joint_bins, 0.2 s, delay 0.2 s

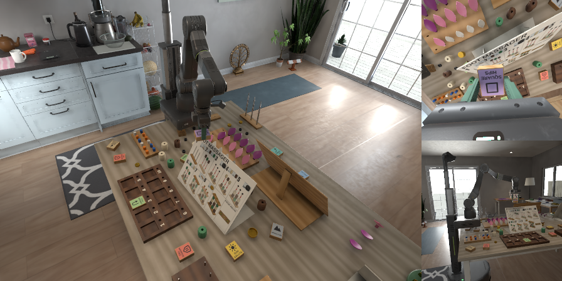R joints 13 34 70 0 76 -86, 567 -187 355, 0 1 -100, 95 -30 -1, 53. Torso joints 532. Base. Camera 1301 -629 1042, -63 42 -65, 53 84 3

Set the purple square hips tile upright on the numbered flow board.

141 147 116 128 121 102 98 128 128 128 128
